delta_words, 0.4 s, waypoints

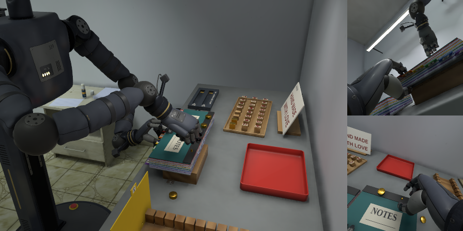R 44 512 852, 16 93 33, 92 -2 -38, 24, tips 15 20 124, 15 74 125, 7 43 74, -10 41 66, -21 39 60. L -27 585 992, 94 17 -30, -16 99 4, 34, tips 15 -21 124, 24 -71 125, 7 -71 124, -11 -43 55, -22 -42 51. Base. Camera 1433, -1 45 89, 100 2 0

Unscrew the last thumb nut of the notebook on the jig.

R right 28 down 17 away 71 tipaway 18 cw 16 tipright 9 open 1t500500500i500500500m500500499r500500500l500500500 L left 1 away 1 tipaway 0 close 15t504453478i498523493m499520492r501500499l500500500 B500500500
